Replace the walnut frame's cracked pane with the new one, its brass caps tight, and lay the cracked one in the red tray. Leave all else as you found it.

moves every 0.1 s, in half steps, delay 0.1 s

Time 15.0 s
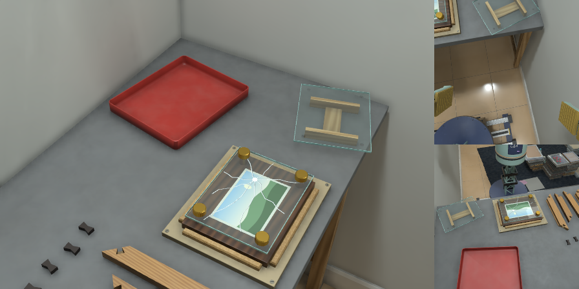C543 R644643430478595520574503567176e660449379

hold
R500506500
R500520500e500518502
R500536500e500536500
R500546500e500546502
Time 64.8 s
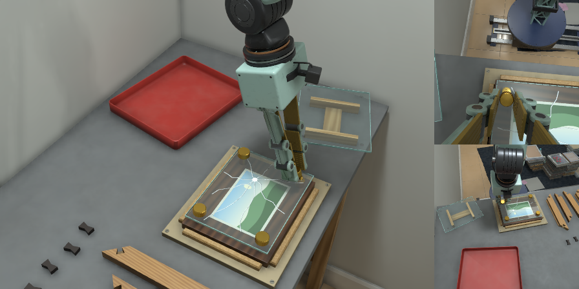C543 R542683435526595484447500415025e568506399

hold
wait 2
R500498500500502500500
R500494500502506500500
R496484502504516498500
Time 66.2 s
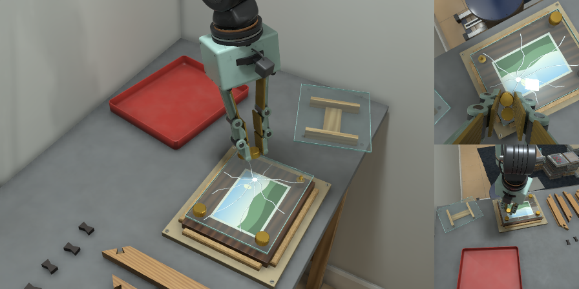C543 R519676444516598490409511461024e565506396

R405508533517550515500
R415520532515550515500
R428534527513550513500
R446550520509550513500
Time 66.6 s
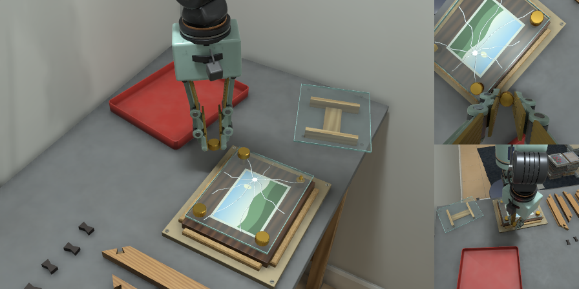C543 R500679450507600496400507499024e559512396

R463558513507548511500
R479558508505542508500
R488550505504536504500
R496536502504524502500
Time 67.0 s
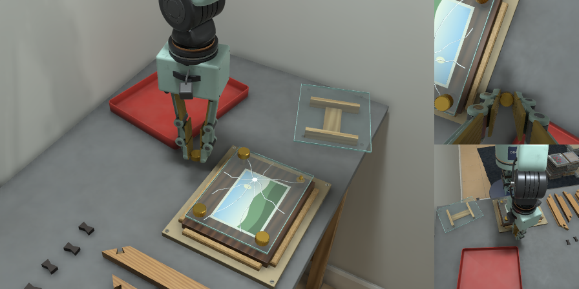C543 R493692453501600499406502535024e553522400

R498522502502512502500
R500510500502504502500
R502506500500502502520
hold
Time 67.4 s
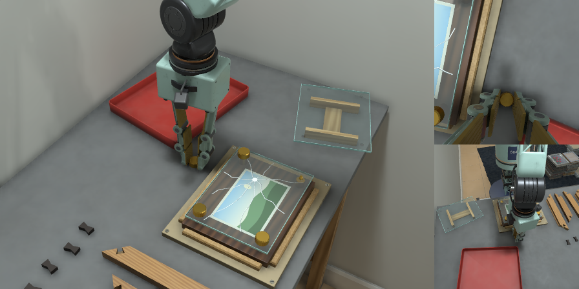C543 R493695453500600500408500540024e552523400

R500500500500500500500
hold
hold
hold
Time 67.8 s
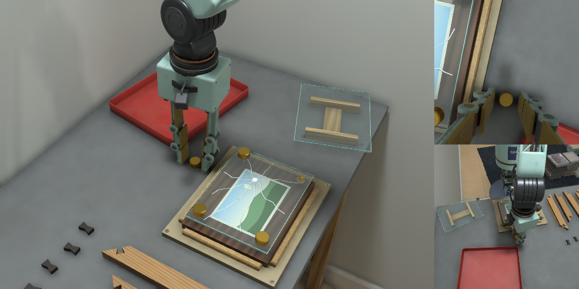C543 R493695453500600500409500540044e552523400

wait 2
R500498500500504500500
R500494500500510500500
R502484500500524500500
R504474500500538500500
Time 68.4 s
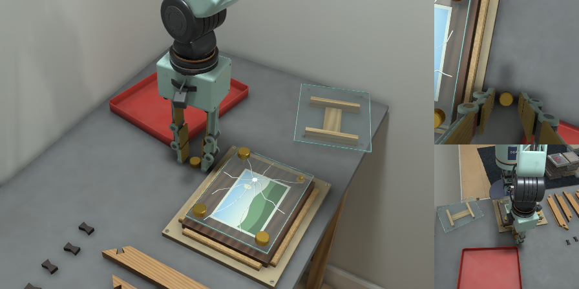C543 R493694453500600500411500545044e552523400

R510458499500554500500
R514448497500566500500
R524444496500570500500
R533446494498572498500
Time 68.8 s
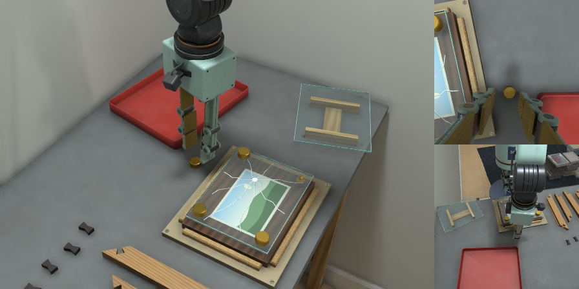C543 R496684453499600501443499582044e557514397

R549456492498572498500
R559470490498572498500
R571488489498570498500
R573498489498566498500
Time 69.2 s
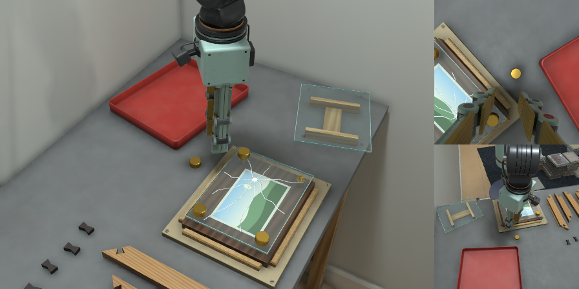C543 R508677451500600500493500600044e565505395

R559504490500556498500
R545504491500542498500
R524504496498524498500
R512502499498510498500
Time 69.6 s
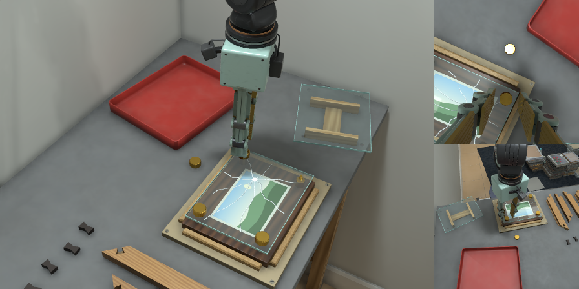C543 R518678449499600501525500597044e570501395

hold
R500500500500500498500
hold
hold
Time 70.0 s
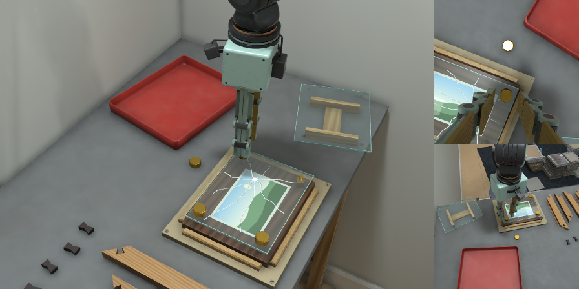C543 R519678449500600500527500596044e570501396

R498504500
R498508498
R498514498
R500518498
